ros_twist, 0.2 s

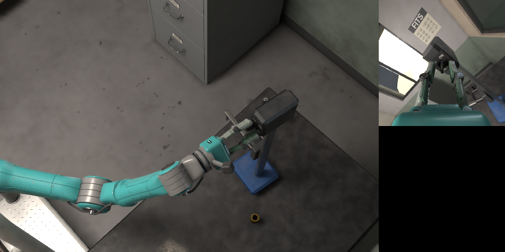R 961 -600 550, 99 -16 0, -11 -68 -72, 32. Camera 503 -908 1841, 25 31 -92, 72 -69 -3

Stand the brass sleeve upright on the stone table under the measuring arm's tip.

twist: {linear: {x: 0.000, y: 0.002, z: -0.002}, angular: {x: 0.00, y: 0.00, z: 0.00}}
gripper: {position: 0.032}
